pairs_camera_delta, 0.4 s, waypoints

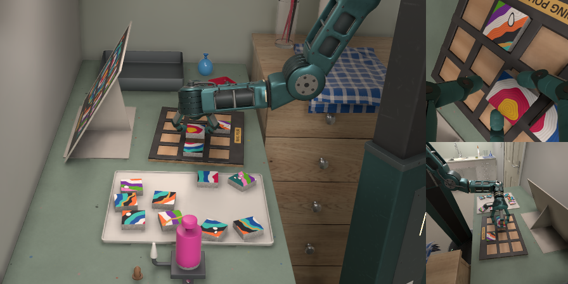R -46 -54 1690, -1 46 89, -7 89 -46, 50, tips 0 -28 150, 31 18 152, -32 18 152. Base. Camera 850, 5 -87 -50

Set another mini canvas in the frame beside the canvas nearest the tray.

position x=-1 y=+15 z=+8 grip=-14 thumb thumb_x=+0 thumb_y=+0 thumb_z=+0 index index_x=-10 index_y=-5 index_z=-2 middle middle_x=+9 middle_y=-6 middle_z=-2 | base forward=+0 left=+0 turn_left=+0.0
